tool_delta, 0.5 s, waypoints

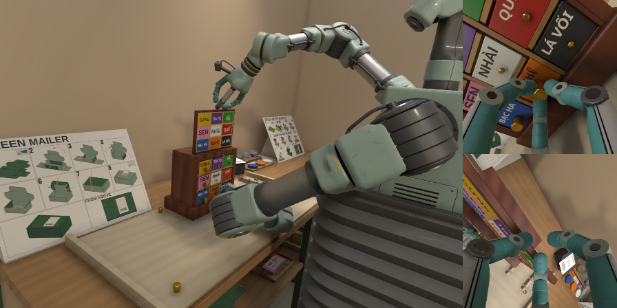R -32 70 972, -53 76 38, 21 -32 92, 22, tips 0 -18 146, 17 9 146, -16 10 147. L -8 382 929, -80 0 59, 52 50 70, 11, tips 0 14 146, 11 -6 146, -12 -6 146. Base. Camera 456, 2 24 97, 100 -9 0

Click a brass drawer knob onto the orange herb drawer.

R495497507500499499510t500491504i500500500m493498502 L500500503500500500505t500503500i503498500m497498500 B500500500
